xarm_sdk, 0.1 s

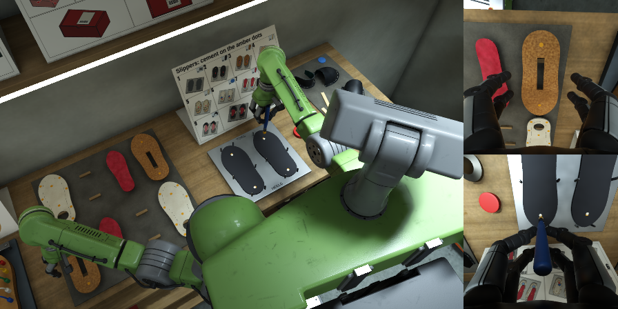R 617 -112 136, 1 3 -100, -19 98 2, 9, tips 18 -11 146, 18 14 146, -18 7 146, -18 -4 145. L 350 585 76, 0 -1 -100, -19 98 -1, 96, tips 18 56 146, 18 -56 147, -18 -56 147, -18 56 146. Base. Camera -146 271 1192, 51 -18 -84, -33 -94 0
right.set_servo_cartesian([617.3, -112.5, 135.8, 178.7, 0.7, -168.9])
right.set_gripper_position(63)
right.move_thumb(18.4, -11.1, 146.3)
right.move_index(18.4, 14.2, 145.9)
right.move_middle(-18.4, 6.6, 145.5)
right.move_ring(-18.4, -4.0, 145.5)
left.set_servo_cartesian([350.3, 585.1, 76.0, -179.5, -0.2, -168.8])
left.set_gripper_position(648)
left.move_thumb(17.9, 56.1, 146.4)
left.move_index(18.4, -56.0, 146.6)
left.move_middle(-18.4, -56.0, 146.7)
left.move_ring(-18.4, 56.5, 146.3)
base.move(0.0, 0.0, 0.0)

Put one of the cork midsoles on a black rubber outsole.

right.set_servo_cartesian([617.2, -112.7, 135.8, 178.6, 0.7, -168.9])
right.set_gripper_position(0)
right.move_thumb(18.4, 2.7, 139.6)
right.move_index(18.4, -5.2, 137.4)
right.move_middle(-18.4, -11.2, 136.3)
right.move_ring(-18.4, 13.7, 135.6)
left.set_servo_cartesian([351.1, 583.7, 73.0, -179.7, 0.0, -168.8])
left.set_gripper_position(650)
left.move_thumb(18.0, 56.2, 146.4)
left.move_index(18.4, -56.6, 146.5)
left.move_middle(-18.4, -57.1, 146.6)
left.move_ring(-18.4, 56.8, 146.3)
base.move(0.0, -0.2, 0.0)
